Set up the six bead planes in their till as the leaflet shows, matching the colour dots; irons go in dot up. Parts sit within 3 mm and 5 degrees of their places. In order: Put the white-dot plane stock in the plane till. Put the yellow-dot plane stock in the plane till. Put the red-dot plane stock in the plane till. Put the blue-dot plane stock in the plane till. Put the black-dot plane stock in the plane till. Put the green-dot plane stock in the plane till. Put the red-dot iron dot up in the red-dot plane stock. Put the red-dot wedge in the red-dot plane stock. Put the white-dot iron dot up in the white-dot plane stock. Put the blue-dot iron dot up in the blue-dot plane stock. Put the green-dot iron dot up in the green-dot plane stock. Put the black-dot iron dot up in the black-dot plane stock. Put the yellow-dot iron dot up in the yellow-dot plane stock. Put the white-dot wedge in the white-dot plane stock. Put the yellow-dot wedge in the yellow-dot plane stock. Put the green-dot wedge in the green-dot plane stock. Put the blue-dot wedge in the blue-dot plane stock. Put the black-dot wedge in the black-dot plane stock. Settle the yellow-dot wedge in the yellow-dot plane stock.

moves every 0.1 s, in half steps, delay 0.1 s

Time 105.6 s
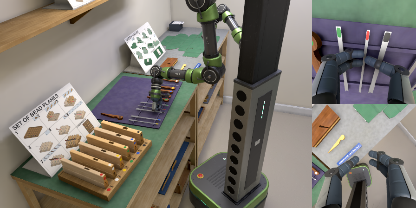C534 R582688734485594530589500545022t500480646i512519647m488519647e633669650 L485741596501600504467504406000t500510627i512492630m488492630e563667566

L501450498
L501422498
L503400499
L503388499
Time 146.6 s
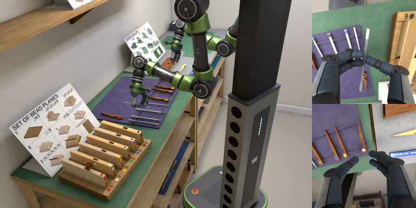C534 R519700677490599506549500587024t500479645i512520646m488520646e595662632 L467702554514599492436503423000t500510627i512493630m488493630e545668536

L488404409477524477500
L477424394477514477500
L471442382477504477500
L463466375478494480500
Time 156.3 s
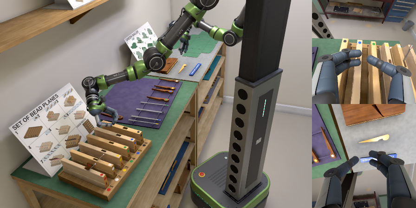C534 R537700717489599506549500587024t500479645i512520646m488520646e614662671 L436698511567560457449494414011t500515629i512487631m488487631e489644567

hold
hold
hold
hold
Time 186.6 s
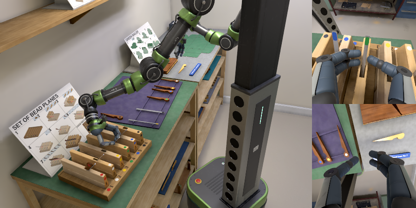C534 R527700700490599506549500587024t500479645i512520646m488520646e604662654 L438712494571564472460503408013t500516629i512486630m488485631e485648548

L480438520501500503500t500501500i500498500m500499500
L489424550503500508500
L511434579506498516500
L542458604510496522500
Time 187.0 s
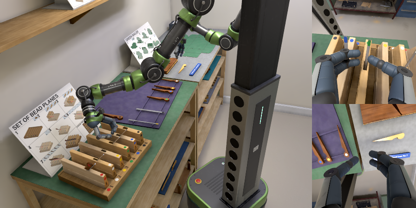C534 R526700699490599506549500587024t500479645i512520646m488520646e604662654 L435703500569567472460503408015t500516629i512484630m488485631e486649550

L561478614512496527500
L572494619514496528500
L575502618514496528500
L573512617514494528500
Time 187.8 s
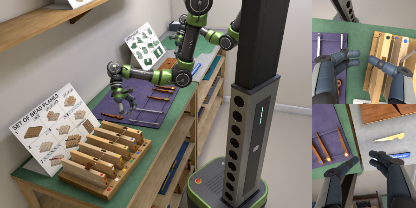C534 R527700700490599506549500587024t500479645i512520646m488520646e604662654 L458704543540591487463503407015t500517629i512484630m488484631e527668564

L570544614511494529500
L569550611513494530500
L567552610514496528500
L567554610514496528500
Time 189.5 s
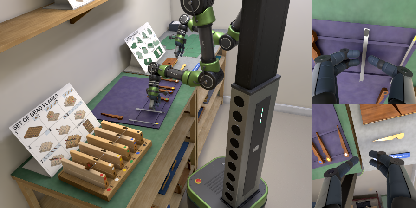C534 R527700700490599506549500587024t500479645i512520646m488520646e604662654 L483732588501600503467503406015t500517629i512484630m488484631e558667552

L502542501
L500536500
L501530498
L501526498
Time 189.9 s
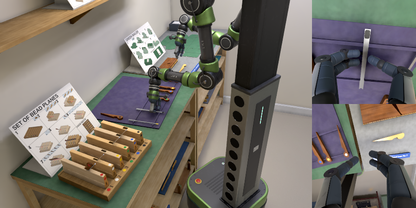C534 R527700700490599506549500587024t500479645i512520646m488520646e604662654 L483740589501600503466503406015t500517629i512484630m488484631e556667553

L503516499
hold
Lt500502503
hold
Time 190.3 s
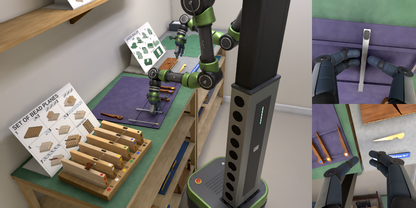C534 R527700700490599506549500587024t500479645i512520646m488520646e604661654 L483741588501600503467503406014t500516628i512484630m488484631e556667553

hold
Lt500499503i500504500m500504500
Lt500498502m500505500
Lt500497502i500504501m500505500
Li500505501m500505500
Lt500497502i500505500m500501500
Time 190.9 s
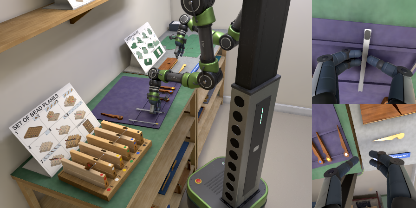C534 R527700699490599506549500587024t500479645i512520646m488520646e604661654 L482741588501600503467503406010t500515628i512487630m488488631e556667553

Lt500502502i500505500
L504510502t500499500i500502499m500502499
Lt500494497i500505497m500506497
Lt500489494i500507495m500509495
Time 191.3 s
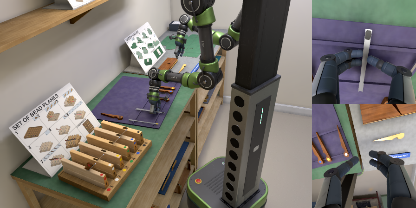C534 R527700700490599506549500587024t500479645i512520646m488520646e604661655 L483741588501600503467503406008t500515628i512490631m488489631e556667553

Lt500488494i500508495m500509495
L503506499t500490495
L503498499
L503486499
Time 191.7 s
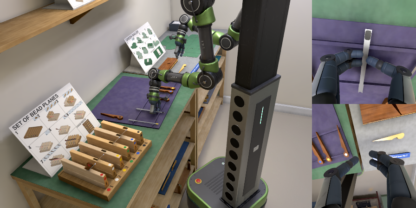C534 R527700700490599506549500587024t500479645i512520646m488520646e604662654 L483741589501600503466503406005t500513626i512491630m488491630e556667553

L503470499
L503452499
L502426495499500497500
L503402493498504495500
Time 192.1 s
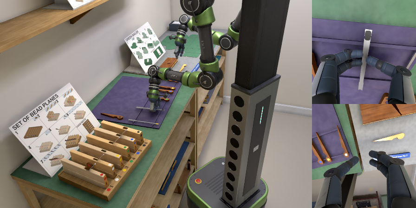C534 R527700700490599506549500587024t500479645i512520646m488520646e604662654 L483734588502600503466503406005t500512627i512491630m488490630e557667553

L497388488493522486500
L493384486488544477500
L491386481485560474500
L494388473485566474500
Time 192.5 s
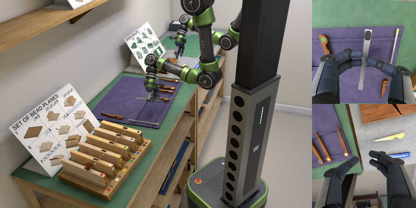C534 R527700700490599506549500587024t500479645i512520646m488520646e604662654 L482714586512599496447503415005t500512627i512491630m488490630e555668555

L499390458483566475500
L499390443481562479500
L498398425478552481500
L494410410474538484500
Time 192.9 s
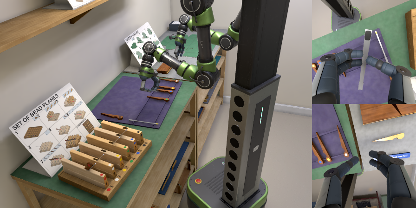C534 R527700700490599506549500587024t500479645i512520646m488520646e604662654 L481694577521595479420505440005t500512627i512491630m488490630e554668557

L487430396470522483500
L480448386468508484500
L474468381470492484500m500510494
L469482377470480484500
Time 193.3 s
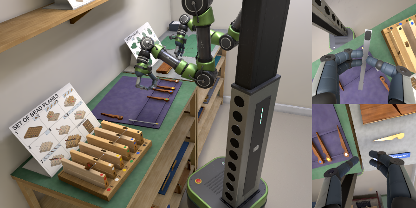C534 R527700700490599506549500587024t500479645i512520646m488520646e604662654 L478684557528588461416503446005t500512627i512491630m488490630e551668560

L463494375472466483500
L460502373473458482500
L456504371477450479500
L455506373480446476500
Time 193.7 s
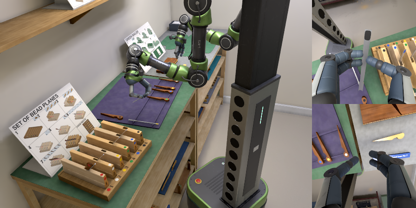C534 R527700700489599506549500587024t500479645i512520646m488520646e604662654 L472683538545578457429502430005t500512627i512491630m488491630e542669564

L456510382487444475500
L460518397491450476500
L471532426494466484500
L484542456497484492500
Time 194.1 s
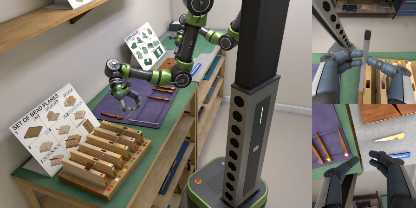C534 R526700699490599506549500587024t500479645i512520646m488520646e604662654 L464686517570566471457506410005t500512627i512491630m488491630e517666560

L495534482499496497500
hold
hold
hold
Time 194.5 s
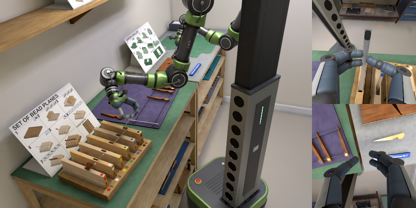C534 R527700700490599506549500587024t500479645i512520646m488520646e604662654 L463690514571564472459506409005t500512627i512491630m488491630e515665559

hold
hold
hold
L509504495497500501500
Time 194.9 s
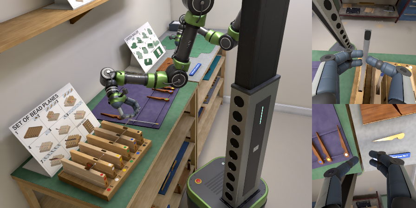C534 R527700699490599506549500587024t500479645i512520646m488520646e604662654 L463690514571564472459506409005t500512627i512491630m488491630e515665559

L514510493
L517512492
L513510495
L510506498
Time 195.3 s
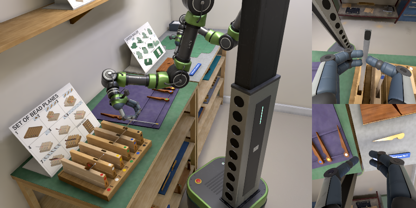C534 R527700700490599506549500587024t500479645i512520646m488520646e604662654 L465692513571564471459505409005t500512627i512491630m488491630e517665560

L508504501
L509502504
hold
L504504502
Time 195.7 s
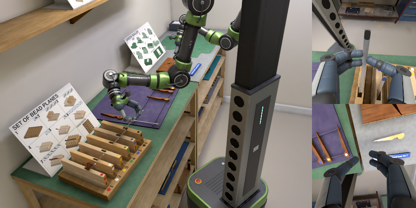C534 R527700700490599506549500587024t500479645i512520646m488520646e604662654 L466693514571564471459505409005t500512627i512491630m488491630e518666560

L501506498
hold
Lt500492496
hold
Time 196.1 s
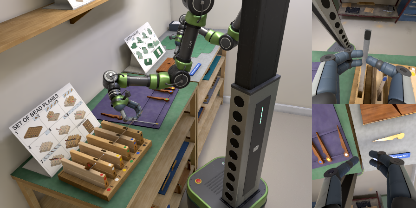C534 R527700700490599506549500587024t500479645i512520646m488520646e604662654 L466694514571564471459505409005t500512627i512491630m488491630e518666560

hold
L496510505
L485522509
L476534514499498502500
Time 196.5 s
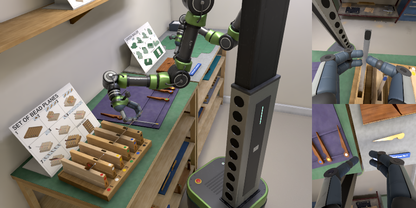C534 R527700700490599506549500587024t500479645i512520646m488520646e604662654 L465696514571564471459505409005t500513627i512491630m488491630e517666560

L471540516
L468546519
L465550520499498502500
L467548520
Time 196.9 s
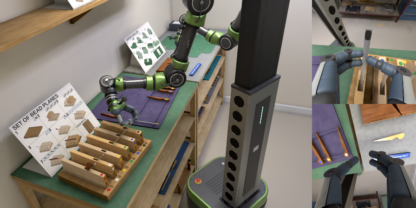C534 R527700700490599506549500587024t500479645i512520646m488520646e604662654 L458704517571564472460504408005t500513627i512491630m488491630e512664560

L470544518
L476536516499500502500
L480528511
L489516506
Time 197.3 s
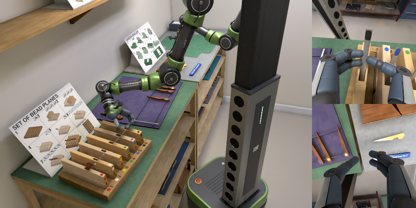C534 R527700700490599506549500587024t500479645i512520646m488520646e604662654 L454711520571564472460504408005t500513627i512491630m488491630e507662560

hold
L502500501
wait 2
Lt500496498i500504498m500505497
Lt500500499i500501500m500501500
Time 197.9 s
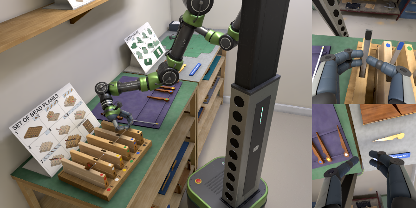C534 R527700700490599506549500587024t500479645i512520646m488520646e604662654 L453712521571564472460503408005t500513627i512491630m488491630e505661560

Lt500501500i500499500m500499500
L503498499t500502500i500497500m500497500
Lt500502500i500497500
Lt500502500
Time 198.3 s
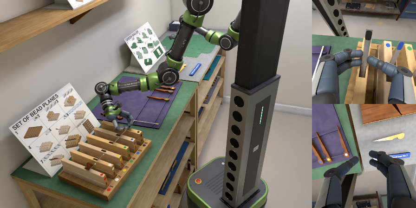C534 R527700700490599506549500587024t500479645i512520646m488520646e604662654 L452712521571564472460503408009t500515627i512489630m488488631e505661560

Li500496500m500496500
Lt500500501i500496500
Lt500500502
Lt500501502
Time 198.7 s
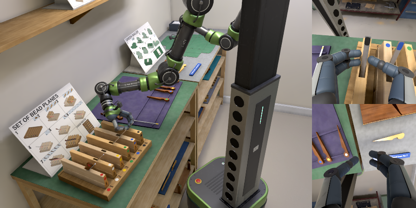C534 R527700700490599506549500587024t500479645i512520646m488520646e604662654 L452712521571565472460503408014t500517628i512486630m488485631e505661560

hold
hold
L494482504
L483452510
L471432516
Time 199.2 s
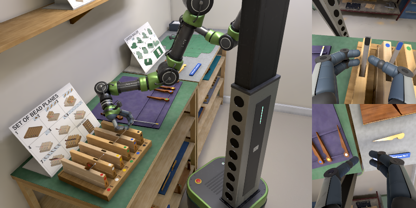C534 R527700700490599506549500587024t500479645i512520646m488520646e604662654 L451710521571565472460503408016t500517629i512484631m488484631e504661561

L473428517
L479446513
L490468507
hold
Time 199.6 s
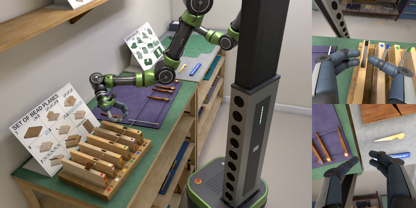C534 R527700700490599506549500587024t500479645i512520646m488520646e604662654 L446700524571565471460503408016t500517629i512484631m488484631e501659561

hold
hold
hold
B504492500
B511480500
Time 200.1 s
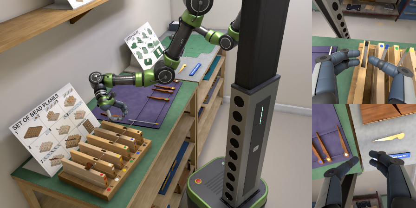C534 R527700700490599506549500587024t500479645i512520646m488520646e604662655 L447700524571565472460504408016t500517629i512484631m488484631e501659562

B516471501
B515473500
B509483500
hold
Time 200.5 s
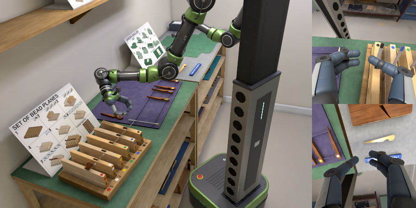C534 R532700712489599505549500587024t500479645i512520646m488520646e608662665 L452699536571565471460503408016t500517629i512484631m488484631e506660571

hold
hold
hold
hold
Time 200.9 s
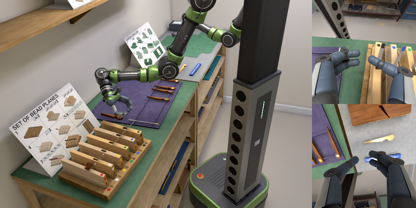C534 R531699709490599507549499587024t500479645i512520646m488520646e609662665 L451700533571565472461504408016t500517629i512484631m488484631e506659572

L507492514
hold
hold
hold
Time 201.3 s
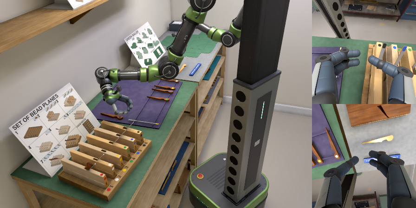C534 R532700712489599506549500587024t500479645i512520646m488520646e609662666 L452699536571565471460503408016t500517629i512484631m488484631e506659573

hold
hold
L520518520507498518500t500498500i500502500m500502500
L540536544514496537500t500498499i500501499m500501499
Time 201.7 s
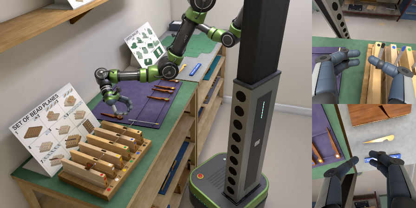C534 R532700710490599506549500587024t500479645i512520646m488520646e609662666 L452700535571565472460504408016t500517629i512484631m488484631e506659572

L561554564522494555500t500495497i500504498m500504498
L569562572525492563500t500499500i500501500m500501500
L573570573527492569500t500497498i500503499m500503499
L573572573528490569500t500502502i500499501m500499501
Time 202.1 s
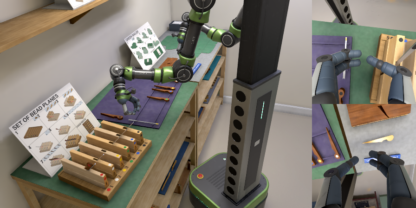C534 R532700711490599506549500587024t500479645i512520646m488520646e609662666 L461710546546587484463502407010t500514628i512486630m488487630e525666574

L567576571527490567500t500499500i500501500m500501500
L561576566524492559500t500501502i500499501m500499501
L544578548518494543500
L529572528510496526500
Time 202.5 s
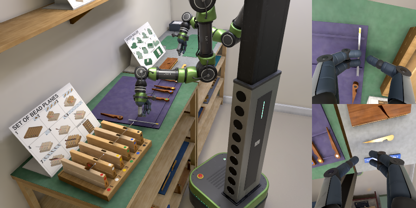C534 R532700711490599506549500587024t500479645i512520646m488520646e609662666 L471724559509600500467503406010t500514629i512487630m488487630e556669575

L514550513506498511500
hold
hold
hold
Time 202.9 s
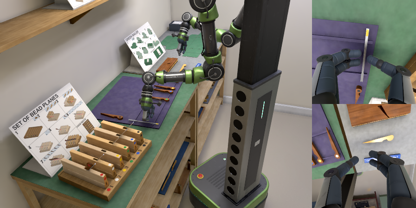C534 R532700711490599506549500587024t500479645i512520646m488520646e609662666 L473732562501600503468504405011t500515630i512486630m488486630e565667575

hold
hold
L501516498
L501534498499502502500
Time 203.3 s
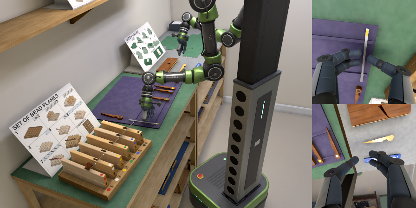C534 R532700711490599506549500587024t500479645i512520646m488520646e609662666 L474733562501600503468504406011t500515630i512486630m488486630e564667575

L499542497
L501536498
L501530498
L503524499
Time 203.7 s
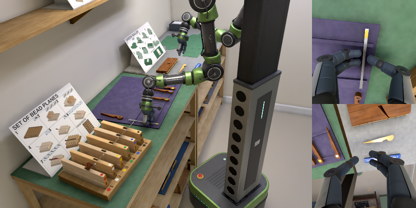C534 R532700711490599506549500587024t500479645i512520646m488520646e609662666 L473740561501600503467503406011t500515630i512486630m488486630e564668575

L503516499
hold
hold
Lt500502502
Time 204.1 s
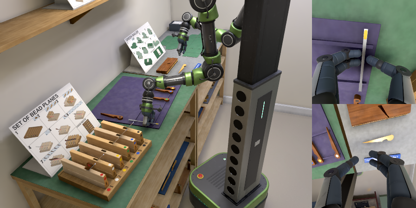C534 R532700711490599506549500587024t500479645i512520646m488520646e609661666 L473741561500600503467502406010t500513628i512486630m488486630e563668575

hold
Lt500498502i500504500m500504500
Lt500497502i500505500m500505500
L504508502i500505500m500505500
Lt500497501i500505500m500505500
Lt500501501i500505500m500500499
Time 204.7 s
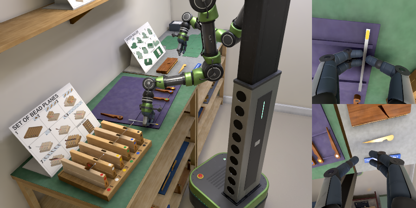C534 R532700711489599506549500587024t500479645i512520646m488520646e609661666 L473741561500600502467502406004t500511628i512491631m488490631e563668575

Lt500499500i500501499m500501499
Lt500496498i500503498m500504498
Lt500492495i500505496m500506496
L504506502t500492496m500506497
